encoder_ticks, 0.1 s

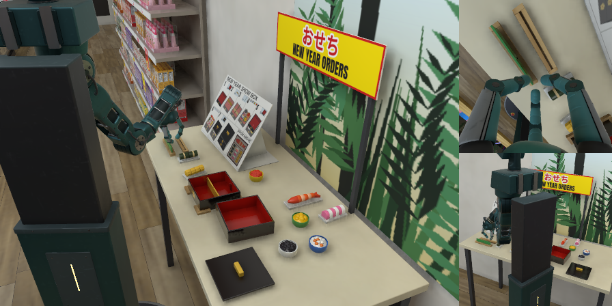R joints 28 25 88 38 -91 107, 549 -173 81, 18 -12 -98, -65 -76 -3, 22, tips 0 -19 152, 17 10 152, -17 10 153. Torso joints 740. Base. Camera -883 -421 810, 87 0 -49, -1 -100 -2
2363,2336,3055,2476,1014,3270,22,0,-19,152,17,10,152,-17,10,153,740,0,0,2048

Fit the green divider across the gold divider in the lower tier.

2336,2431,2872,2485,1007,3297,22,0,-20,152,17,10,152,-16,10,153,740,0,0,2048
